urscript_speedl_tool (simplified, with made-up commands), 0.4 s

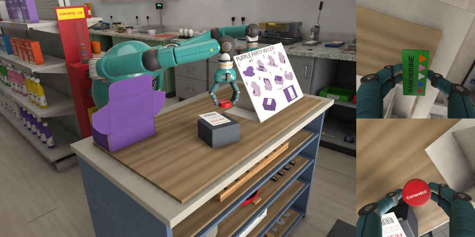R 175 410 1080, -1 100 0, 99 0 16, 51, tips 0 -34 145, 12 34 146, -12 35 147. L 391 412 1515, 1 100 0, 56 0 83, 44, tips 0 29 145, 12 -32 146, -12 -31 147. Base. Camera 513, -2 41 91, 100 5 0

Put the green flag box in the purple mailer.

right: speedl(in_tool([-0.020, -0.050, -0.039, -0.07, 0.00, 0.00]), a=5)
right: rq_move(182)
right: set_thumb([0.000, 0.000, 0.000])
right: set_index([0.000, 0.000, 0.000])
right: set_middle([0.000, 0.000, 0.000])
left: speedl(in_tool([0.015, -0.065, -0.008, 0.00, 0.00, -0.16]), a=5)
left: rq_move(195)
left: set_thumb([0.000, 0.000, 0.000])
left: set_index([0.000, 0.000, 0.000])
left: set_middle([0.000, 0.000, 0.000])
set_base([0.000, 0.000, 0.000])
